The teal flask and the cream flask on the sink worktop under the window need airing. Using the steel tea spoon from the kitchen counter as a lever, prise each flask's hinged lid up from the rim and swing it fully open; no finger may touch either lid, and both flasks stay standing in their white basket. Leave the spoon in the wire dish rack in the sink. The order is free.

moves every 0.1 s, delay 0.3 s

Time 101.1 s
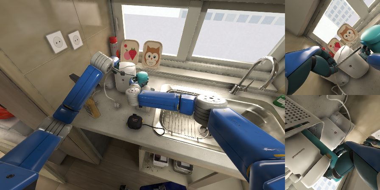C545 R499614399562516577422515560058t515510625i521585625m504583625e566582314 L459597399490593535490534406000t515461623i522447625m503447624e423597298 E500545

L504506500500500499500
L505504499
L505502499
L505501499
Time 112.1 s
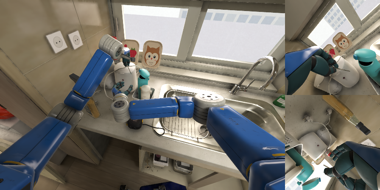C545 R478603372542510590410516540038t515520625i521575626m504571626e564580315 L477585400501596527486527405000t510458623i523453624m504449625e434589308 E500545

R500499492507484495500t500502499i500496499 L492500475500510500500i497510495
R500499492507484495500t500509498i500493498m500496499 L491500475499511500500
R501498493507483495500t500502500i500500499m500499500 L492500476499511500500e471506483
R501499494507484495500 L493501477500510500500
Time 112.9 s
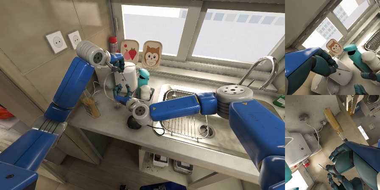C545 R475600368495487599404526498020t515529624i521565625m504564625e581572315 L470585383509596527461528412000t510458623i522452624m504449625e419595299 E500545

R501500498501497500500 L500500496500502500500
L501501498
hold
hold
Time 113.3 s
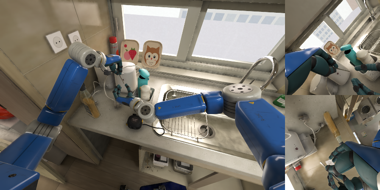C545 R474600366482483597405530488022t515528624i521565626m504565625e586570314 L468585378510596526454528415000t510458623i522452624m504449625e415596296 E500545

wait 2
R502499503499497500500
R502497507498493500500
R503495512497490500500
R503495515496489500500
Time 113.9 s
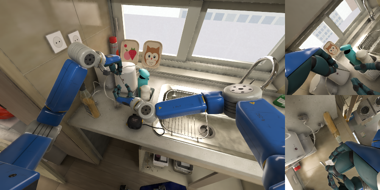C545 R474600367482483597405530487022t515528624i521565626m504565625e586570314 L468585378511596525454527416000t510458623i522452624m504449625e415596295 E500545

R501496515497492500500e489492506
R499498513
R498499509
R498499504
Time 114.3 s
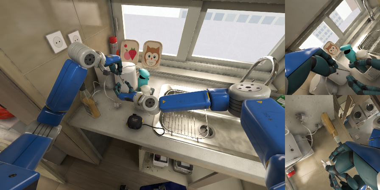C545 R474598371469487594408529474022t515528624i521565626m504565625e590567313 L468585378511596525454527416000t510458623i522452624m504449625e415596295 E500545

R500500501
hold
hold
Rt500505500i500495500m500495500
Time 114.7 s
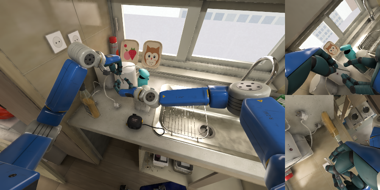C545 R472597376467488594409529471022t515528624i521565626m504565625e588566314 L468585378511596525454527416000t510458623i522452624m504449625e415596295 E500545

hold
Rt500505500i500494500m500495500
Rt500504500i500494500m500495500
Rt500504500i500494500m500495500
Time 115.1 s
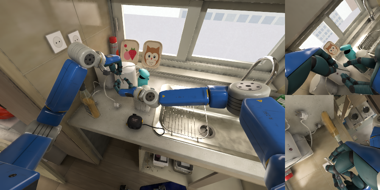C545 R472597376467488594409529471018t515530624i521563626m504563625e588566314 L468585378511596525454527416000t510458623i522452624m504449625e415596295 E500545

Rt500504500i500494500m500495500 Lt505480492i498511495
Rt500504500i500494500m500495500
Rt500504500m500495500
Rt500501500m500499500 Li495509495
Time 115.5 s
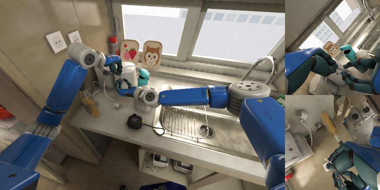C545 R472597376467488594409529471006t515535624i521556626m504557625e589566314 L468585378511596525454527416000t510458623i522452624m504449625e415596295 E500545

Rt500508497i499494497m500498498
Rt501516494i499489495m501496497
Rt502520491i498486493m501493496 Lt506480492i498512494
Rt502519492
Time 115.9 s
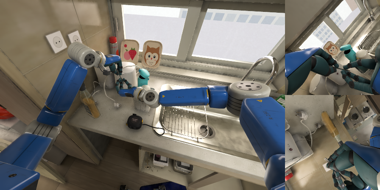C545 R472597376467488594409529471001t515537625i522553626m504553626e589566314 L468585378511596525454527416000t511458623i524453624m504449625e415596295 E500545

Ri498485494m500493497
Li496510495m500508496
hold
hold
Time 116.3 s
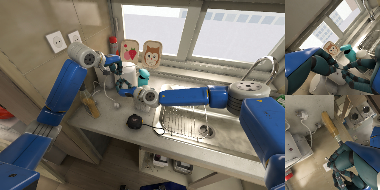C545 R472597376467488594409529471000t515540624i519552625m505553625e589566314 L468585378511596525454527416000t511457623i525453624m504449625e415596295 E500545

Lt504485494i495507496m501506497
Lt501495498i498503499m501502499
Lt500501500i501499500m500499500
Lt501503500i503498500m500497500
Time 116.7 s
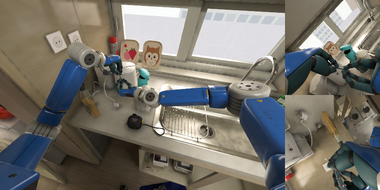C545 R472597376467488594409529471000t514539624i517551625m504553625e589566314 L468585378510596525454527416000t511457623i525453624m503450625e415596295 E500545

Lt501504500i503494500m500495500
Lt503518501i502480501m500487501
Lt504521501i500481501m500483501
Ri503485493 Lt504514501i498484501m500486500
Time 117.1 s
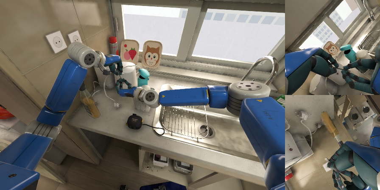C545 R472597376467488594409529471000t514539624i517551625m504553625e589566314 L468585378511596525454527416000t510460623i525451624m503448625e415596295 E500545

Lt502505500i496493501
Lt501500500
Ri498488495 Li497499500
Lm501499500
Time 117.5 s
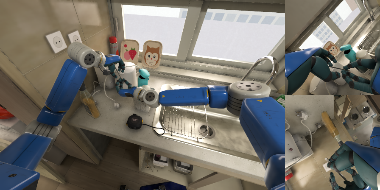C545 R472597376467488594409529471000t515539624i520551625m504553625e589566314 L468585378510596525454527416033t514478624i525431625m504431625e415596295 E500545

hold
hold
Ri500486494
hold
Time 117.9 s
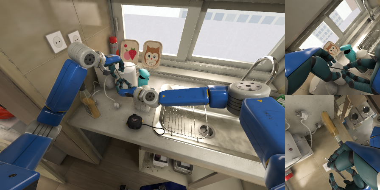C545 R472597376467488594409529471000t515539624i520551626m504553625e589566314 L468585378511596525454527416034t515478624i522429625m504429625e415596295 E500545

hold
R502500498499501499500i498488494 L501496497499502500500
R502500497497501499500 L500490496498505500500
R502499496496501499500 L499487495499507500500
R502499495495501499500 L499487495501508501500
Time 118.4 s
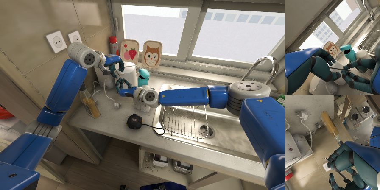C545 R472597376467488594409529471000t515539624i522551626m504553625e589566314 L468585378511596525454527416035t515478624i521429625m505428625e415596295 E500545

R503499495495502499500 L499488494505508502500
R503499495495502498500 L500489494509507503500
R502499495494502498500 L501494495511507505500
R502499495494502498500 L502499496512507506500
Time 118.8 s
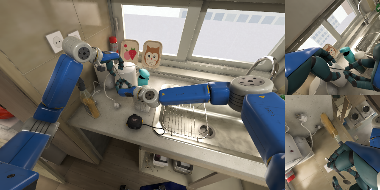C545 R472597375468494595409529471000t515539624i520551625m504553625e588562315 L468580376512596523446526420035t515478624i521429625m505428625e413593297 E500545

R503499494493502498500 L502501497513507506500
R503499494493502498500 L502501497513507506500
R503498494493502498500 L503502496512507507500
R502498494493502498500 L503502496512507508500
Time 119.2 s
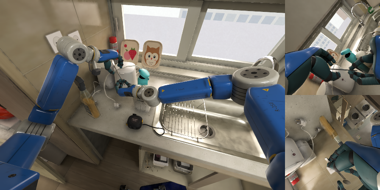C545 R473597373471502596409530471000t515539624i520551625m504553625e587554316 L467577375510593535437533429035t515478624i521429625m505428625e411594294 E500545

R502497495493503498500 L503502497512507508500
R502498494493503498500 L503502497512507508500
R502497494493502498500 L503502497512507509500
R503498494493502498500 L502502497512507510500t500495500i500505500m500505500
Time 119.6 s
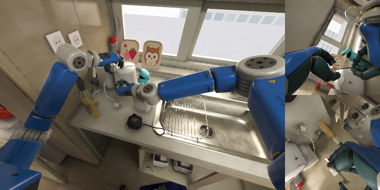C545 R474596371474514596409530471000t515539624i520551625m504553625e585546317 L467577375505585553426538445035t515478624i521429625m505428625e408596290 E500545

R503497495493502498500 L502502497511506510500
R502498495493503498500 L503502497510506509500t500495500i500505500
R502497495494502498500 L503502498509504508500t500495500i500504500m500504500
R502498495495502499500 L503502498509502507500t501495499i499504499m500501500
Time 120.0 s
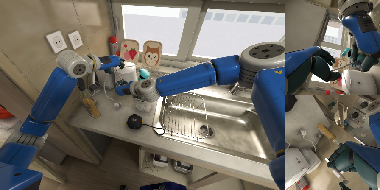C545 R474595369478524595409530471000t515539624i520551625m504553625e583538317 L467578375500575567416536460033t515477624i521430625m505429625e405597287 E500545

R502498496495502499500 L503502498509500505500t500498500i500502500m500503500
R502498496495502499500 L503502498507499503500t501493498i500505499m500502499
R502498497496501499500 L503502498506498502500t500502500i500499500m499500500
R502499497496501499500 L503502498506498502500t500495499i500503499m500502500
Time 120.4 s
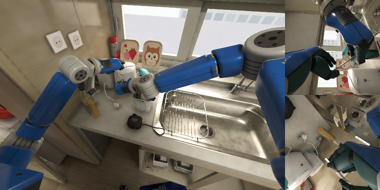C545 R474594367482533593409530472000t515539624i520551625m504553625e581531316 L467578375496564577410530470021t515471624i521436625m505435625e403598284 E500545

L503501498t499503501i500498501m500500501
hold
hold
Ri500488495m500493496 Li500499500
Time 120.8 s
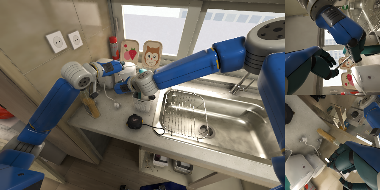C545 R474594367484539591409529472000t515539624i520551625m504553625e579526316 L467578375492557582409530471016t516468623i521438625m504436625e404601282 E500545

hold
hold
Ri498490496 L502501500
L501503502
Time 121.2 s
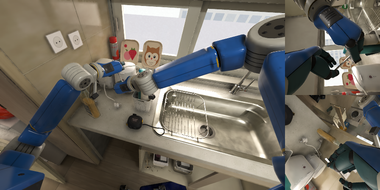C545 R474594366485540590409529472000t515539624i520551625m504553625e578525316 L467578374492555583409530471018t515470624i521437626m504436626e404601281 E500545

L501503503499500499500
L501503502497500498500e494500493
L501502501
hold
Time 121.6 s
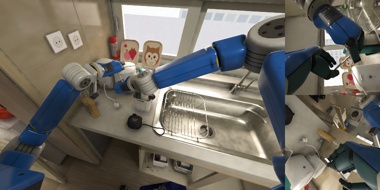C545 R474594366485540590409529472000t515539624i523551625m503553625e578525316 L467578375492555583409530471019t515470624i521436625m504436626e404601281 E500545

R502500498i498488495
Lt500495500i500505500m500506500
hold
Lt500495500i500506500m500506500
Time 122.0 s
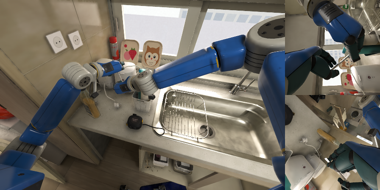C545 R474594366485540590409529472000t515539624i522552626m503553625e578525316 L467579376493557582410531470019t515470624i521436625m504436626e405602282 E500545

Lt500496500i500506500m500506500
Lt500496500i500506500m500506500
Lt500496500i500506500m500506500
Lt500496500i500505499m500504499
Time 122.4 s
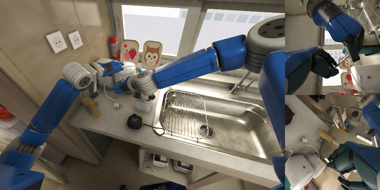C545 R474594366485540590409529472000t515539624i523551625m503553625e578525316 L467579376493557582410531470010t515466624i521440626m504441626e404602282 E500545

Lt500495498
Lt502485494i499509496m500505497
Lt503477489i498514493m500507495
Lt503475489i498516492m500508495
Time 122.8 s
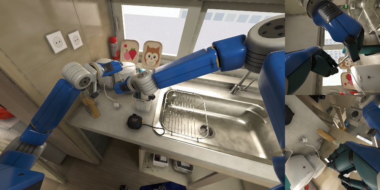C545 R474594366485540590409529472000t515539624i523551625m503553625e578525316 L467579376493557582410531470001t515463625i521447626m504447626e404602282 E500545

Lm501509495
Rt503519492 Lm501509496
hold
hold
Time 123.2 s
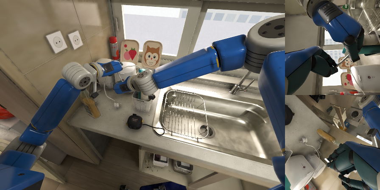C545 R474594366485540590409529472000t515539624i523551625m503553625e578525316 L467579376493557582410531470000t515461624i520448625m504448625e404602282 E500545

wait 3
Rt501510497i498494498m501496498
Rt500499500i500499500m500499500
Rt500498500i500502500m500502500
Rt500496500i501504500m499504500
Rt500491500i501515500m500509499
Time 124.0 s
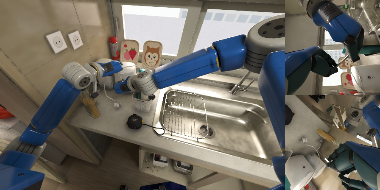C545 R474594366485540590409529472000t516539624i523551625m503553625e578525316 L467579376493557582410531470000t515461624i521449625m504448625e404602282 E500545

Rt500477500i500523500m500518500
Rt500469500i500531500m500530501
Rt500471500i498530500m501532501
Ri498521499
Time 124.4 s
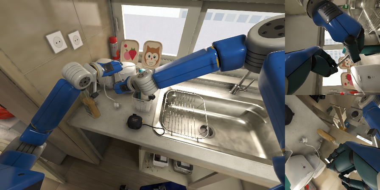C545 R474594366485540590409529472008t515534624i524556626m503557625e578525316 L467579376493557582410531470000t515461624i521448625m504448625e404602282 E500545

Ri498510499m501512499
hold
hold
hold
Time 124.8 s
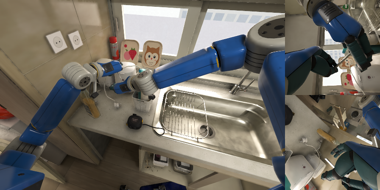C545 R474594366485540590409529472075t515501625i522592626m504591626e578525316 L467579376493557582410531470000t515461624i521448625m504448625e404602282 E500545

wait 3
R502501497 L501498502
R504502494 L498495508499499499500
R505502490 L494493516499497498500
R507503487 L491493522498496497500
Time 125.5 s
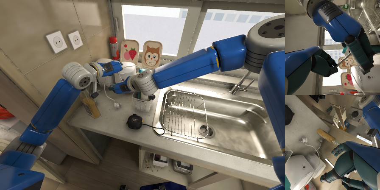C545 R474594366485540590409529472081t515498624i522595625m504595625e578525316 L467579376493557582410531470000t515461624i521448625m504448625e404602282 E500545

R506505489501503500500 L492496522497493495500
R503507494503509501500e475508508 L495500516496489492500
R500508498505514501500e467511510 L498505510495486491500
R499509502506516502500e462516511 L498508509494485490500
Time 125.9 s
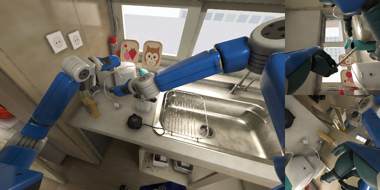C545 R476595362485540590408529472081t515498624i522595625m504595625e580526315 L463576384491559580413534465000t515461624i521448625m504448625e405599285 E500545

R498510504506517502500 L499509509494486490500
R498510506506518502500 L499510508495486490500
R499510506506518502500 L499512508495485490500
R499509506506518502500 L499511508494485490500
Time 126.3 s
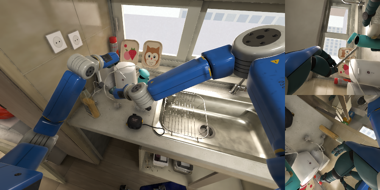C545 R476597362501535594405529490081t515498624i522595625m504595625e574531318 L461578388485566573425541448000t515461624i521448625m504448625e412602288 E500545

R499509506506518501500 L500510509494486490500
R499509506507517501500 L500511509494486490500t502476489i499515493
R499510507507517502500e454522498 L499512508494486490500
R499510507506518502500e453522495 L498511508495486490500e513504502
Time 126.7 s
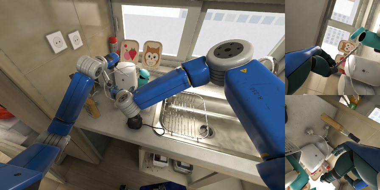C545 R476601366528526592406525521081t515498624i521595625m504595625e563539320 L459583393481576563447546429000t515461624i521448625m504448625e421606290 E500545

R499509506506517502500 L498510509495485490500
R499508505505515501500 L498511509494485490500i494512494m501511494
R500505504504511501500 L499509508494486491500
R501504502503507501500 L500509507495488492500
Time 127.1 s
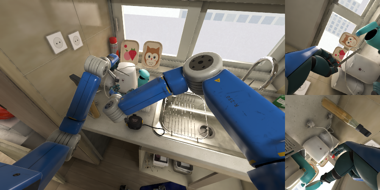C545 R475605369551519584414520547081t515498624i521595625m504595625e549547320 L458589396482584552471546416000t515461624i525450625m504447626e430607292 E500545

R502502500502504501500 L500507505497491494500t503477490i500516493
R502501499 L501505503498494496500
L501502501499497498500
hold
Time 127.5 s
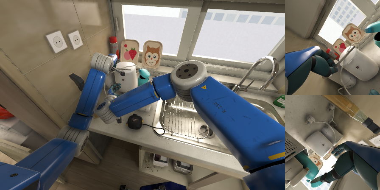C545 R475607370562516577422516560081t515498624i521595625m504595625e541553318 L457592400484589542492542409000t514460623i517447625m504449625e438607295 E500545

hold
hold
R507500504 L503503499500500499500
R514501511 L504505498499501497500
R521503518 L505508498499502494500
